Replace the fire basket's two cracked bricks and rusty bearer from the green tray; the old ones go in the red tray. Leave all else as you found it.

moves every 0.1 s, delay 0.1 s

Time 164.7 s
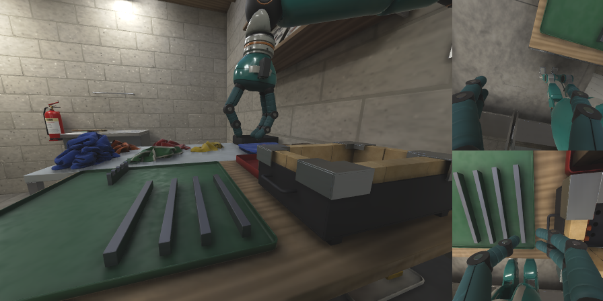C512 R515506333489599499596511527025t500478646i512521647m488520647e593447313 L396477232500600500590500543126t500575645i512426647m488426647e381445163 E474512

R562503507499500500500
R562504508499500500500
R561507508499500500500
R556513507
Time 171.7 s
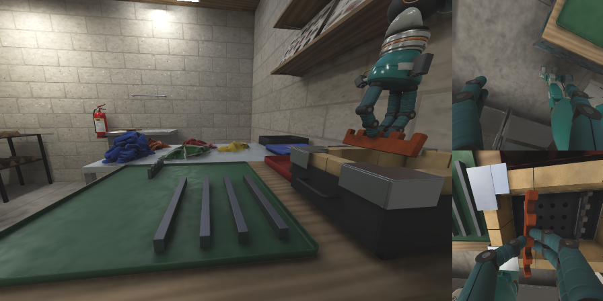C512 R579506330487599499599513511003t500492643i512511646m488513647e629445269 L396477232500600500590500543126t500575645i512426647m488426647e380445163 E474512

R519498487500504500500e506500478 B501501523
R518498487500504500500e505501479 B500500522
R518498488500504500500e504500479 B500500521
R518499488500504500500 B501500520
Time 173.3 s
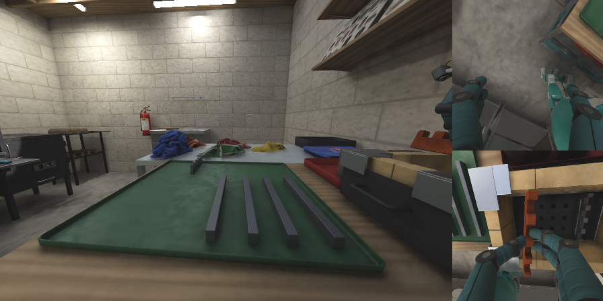C512 R601506315488599501599513493003t500491644i512511646m488512647e633443244 L396477232500600500590500543126t500575645i512426647m488426647e380445163 E474512

hold
R500491505500503500500
R501485513500507500500
R503485529500513500500
R505488544500518499500
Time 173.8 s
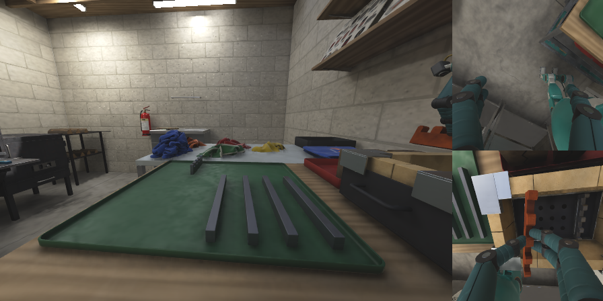C512 R601503317488599502598512488003t500491644i512511646m488512647e632442246 L396477232500600500590500543126t500575645i512426647m488426647e380445163 E474512

R506493552500523499500
R506497555500527499500t500526486
R506498557500530499500
R506499556500530499500
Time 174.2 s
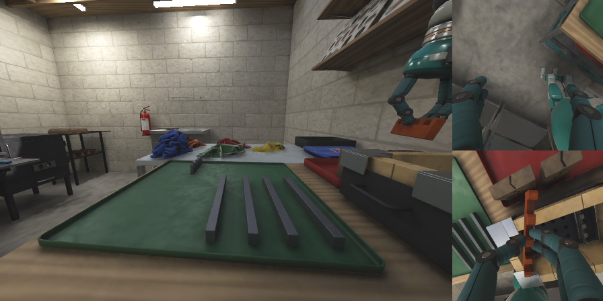C512 R603500339490599505589511455003t500491644i512511646m488512647e630442264 L396477232500600500590500543126t500575645i512426647m488426647e380445163 E474512

R506501556500531499500
R506504556500532499500
R506511554500532499500
R505519551500532499500
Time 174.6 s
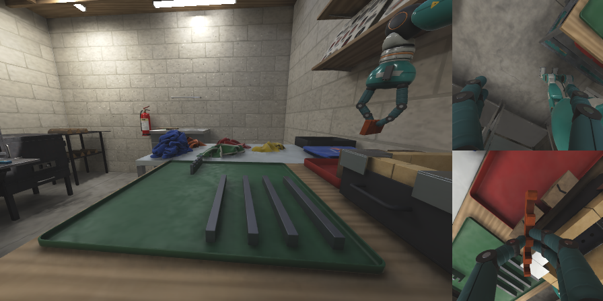C512 R606501364493600507559510420003t500491645i512510646m488512647e622448286 L396476232500600500590500543126t500575645i512426647m488426647e380445163 E474512

R505531541500530498500e472518538
R504541531500528498500
R502546518501524499500
R501546506501520499500
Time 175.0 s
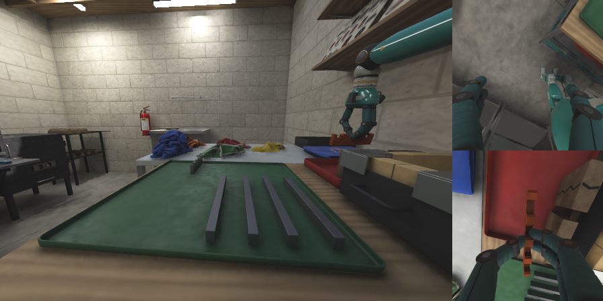C512 R608515383498600507517508402003t500491645i512510646m488512647e610458304 L396477232500600500590500543126t500575645i512426647m488426647e381445163 E474512

R502533501500514499500
R501519499500507500500
R500509499501503500500
hold
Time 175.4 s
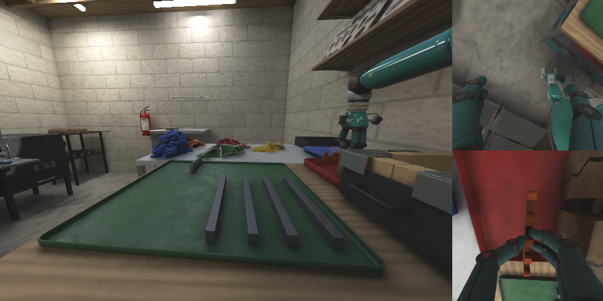C512 R608531385500600507495507400003t500491645i512510646m488512647e608464306 L396477232500600500590500543126t500575645i512426647m488426647e380445163 E474512

hold
hold
R500507500497497501500
R500515501495494501500m500468479
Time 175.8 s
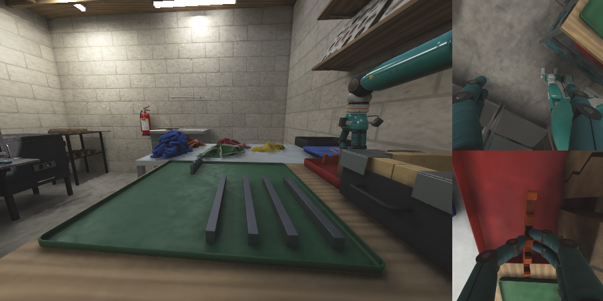C512 R608531385500600508494508400003t500491645i512510646m488512647e609464306 L396477232500600500590500543126t500575645i512426647m488426647e380445163 E474512

R500519501494493501500
R500517501495494501500
R500513500
R500508500
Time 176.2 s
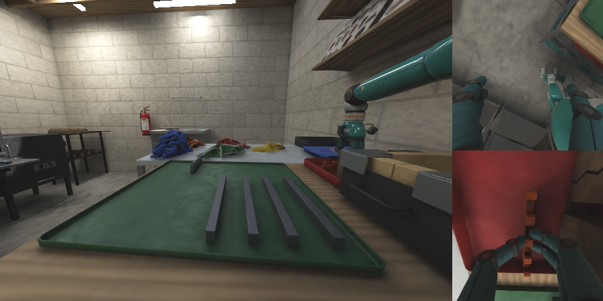C512 R608539385498600500504500400003t500490645i512510646m488511647e602470311 L396477232500600500590500543126t500575645i512426647m488426647e380445163 E474512

hold
R500500500
hold
hold
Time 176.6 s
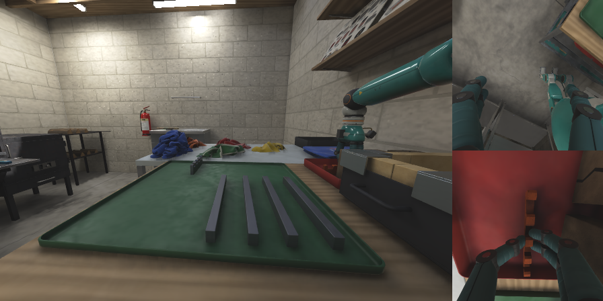C512 R608542385498600500504500400003t500490645i512510646m488511647e601472312 L396477232500600500590500543126t500575645i512426647m488426647e381445163 E474512

R500501500t500514493i500486493m500482491
R500500500t500501500i500499500m500499500
Rt500499500i500502500m500501500
R499499500t500498500i500503500m500503500
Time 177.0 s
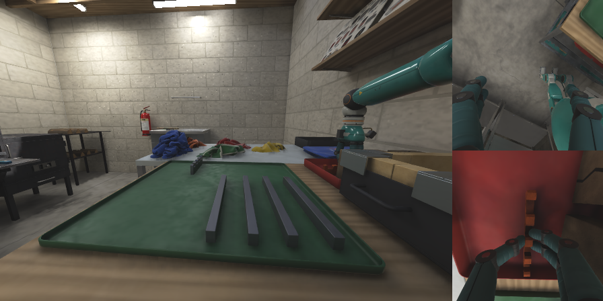C512 R608542385498600500504500400005t500489645i512510646m488512647e601472312 L396477232500600500590500543126t500575645i512426647m488426647e381445163 E474512

R499499500t500497500i500504500m500503500
R499496500t500492499i500508500m500507499
R500487500t500488499i500511500m500508499
R501475499500498500500i500507500
